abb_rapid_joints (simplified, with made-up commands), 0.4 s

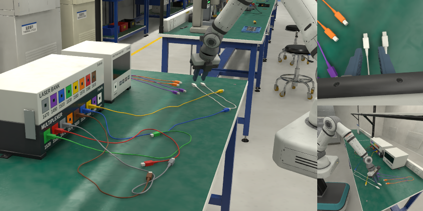R joints 14 39 102 -41 14 56, 684 -192 47, 42 -27 -86, -54 -84 0, 28. Torso joints 421. Base. Camera -304 1319 521, 59 -74 -32, -78 -63 3
MoveAbsJ [14.0,38.7,101.6,-40.8,14.1,56.0], v10, fine, tool0;
g_MoveTo 28.4;
Set_torso [421.4];
Set_base [0.0,0.0,0.0];

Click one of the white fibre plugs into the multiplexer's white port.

MoveAbsJ [13.9,43.1,97.0,-40.4,14.3,55.7], v80, fine, tool0;
